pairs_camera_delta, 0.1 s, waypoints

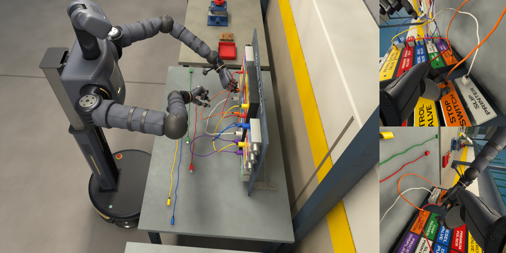R 93 -124 1475, 82 41 40, 8 -78 62, 10, tips 15 29 124, 15 65 125, 7 43 74, -10 40 66, -21 39 60. L 261 -204 1590, 81 45 38, 13 -77 62, 1, tips 19 -34 124, 17 -56 125, 7 -45 63, -11 -43 56, -22 -42 51. Base. Camera 1260, 0 -62 -78

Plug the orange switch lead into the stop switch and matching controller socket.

R: position x=+3 y=+0 z=+1 rotation rx=-0.1 ry=+0.1 rz=+0.0 grip=-1 thumb thumb_x=+0 thumb_y=+0 thumb_z=+0 index index_x=-1 index_y=+1 index_z=+0 middle middle_x=+0 middle_y=+0 middle_z=+0 ring ring_x=+0 ring_y=+0 ring_z=+0 little little_x=+1 little_y=+0 little_z=-1 | L: position x=+10 y=-3 z=+1 rotation rx=-0.1 ry=+0.4 rz=-0.9 grip=-1 thumb thumb_x=+0 thumb_y=-31 thumb_z=-14 index index_x=+5 index_y=+30 index_z=-16 middle middle_x=+0 middle_y=+0 middle_z=+1 ring ring_x=+0 ring_y=+0 ring_z=+0 little little_x=+0 little_y=+0 little_z=+0 | base forward=+0 left=+0 turn_left=+0.0
